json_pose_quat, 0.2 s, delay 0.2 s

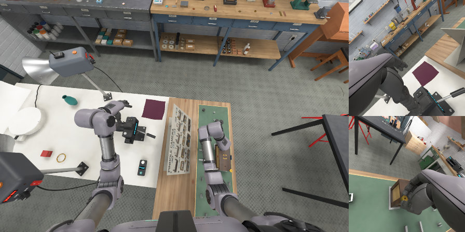R 314 -328 116, 0 1 -100, -65 -76 0, 13, tips 15 33 124, 22 60 125, 5 60 124, -12 43 55, -28 40 51. L 481 270 319, 0 0 -100, -94 34 0, 96, tips 15 12 123, 26 -105 124, 5 -106 125, -16 -106 122, -40 -102 103. Base. Head -3 69. Camera 216 -3 939, 36 -2 -93, -5 -100 0
{"right": {"position": [0.314, -0.328, 0.116], "rotation": [0.003, -0.937, 0.349, 0.003], "gripper": 0.013, "thumb": [0.015, 0.033, 0.124], "index": [0.022, 0.060, 0.125], "middle": [0.005, 0.060, 0.124], "ring": [-0.012, 0.043, 0.055], "little": [-0.028, 0.040, 0.051]}, "left": {"position": [0.481, 0.270, 0.319], "rotation": [0.002, -0.574, 0.819, -0.001], "gripper": 0.096, "thumb": [0.015, 0.012, 0.123], "index": [0.026, -0.105, 0.124], "middle": [0.005, -0.106, 0.125], "ring": [-0.016, -0.106, 0.122], "little": [-0.040, -0.102, 0.103]}, "base": [0.000, 0.000, 0.000], "head": [-0.050, 1.200]}

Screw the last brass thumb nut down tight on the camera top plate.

{"right": {"position": [0.312, -0.328, 0.116], "rotation": [0.002, -0.999, 0.040, 0.005], "gripper": 0.019, "thumb": [0.015, 0.029, 0.124], "index": [0.022, 0.064, 0.125], "middle": [0.005, 0.063, 0.124], "ring": [-0.012, 0.042, 0.056]}, "left": {"position": [0.480, 0.270, 0.319]}}
